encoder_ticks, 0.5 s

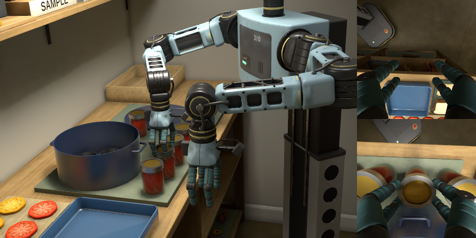R joints 74 31 -90 107 -106 86 -159, 412 -60 124, 1 1 -100, 57 82 1, 53, tips 19 -33 130, 19 35 131, -19 35 131, -19 -34 131. L joints 103 75 -106 102 92 -86 -99, 452 386 209, 0 0 -100, 58 81 0, 64, tips 19 40 131, 19 -40 131, -19 -40 131, -19 40 131. Torso joints 800. Base. Camera 812 1292 777, -30 -88 -37, -94 34 -6
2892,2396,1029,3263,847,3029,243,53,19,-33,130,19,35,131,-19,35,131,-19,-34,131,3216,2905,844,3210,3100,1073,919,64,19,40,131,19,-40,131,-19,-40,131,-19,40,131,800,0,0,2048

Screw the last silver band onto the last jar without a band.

2844,2385,1064,3251,805,3058,818,38,18,-2,120,20,-15,107,-18,-14,107,-18,15,107,3215,2901,843,3205,3101,1073,918,63,18,40,131,19,-40,131,-19,-41,131,-19,40,131,800,0,0,2048
